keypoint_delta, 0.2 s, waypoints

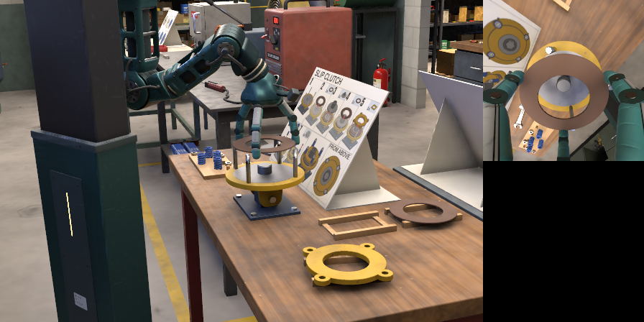R 38 372 1357, 1 100 1, -96 1 -27, 137, tips 0 -77 154, 67 39 154, -66 38 154. Base. Camera 529, -1 29 96, 100 4 0

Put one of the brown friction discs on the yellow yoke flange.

R500520502485502492512498502t500511502i485487504m514489503 B501500500
